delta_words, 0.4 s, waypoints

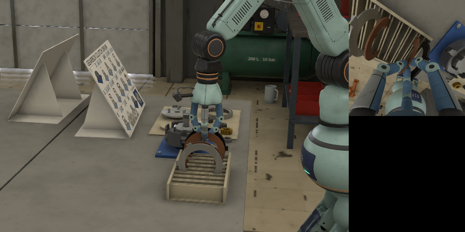R 95 528 1571, -1 100 0, 14 0 99, 7, tips 0 -7 146, 12 7 148, -12 7 147. Base. Camera 644, 0 29 96, 100 -1 0

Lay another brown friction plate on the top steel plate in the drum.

R up 57 tipaway 0 close 7t500513493i496490497m504490496 B500500500
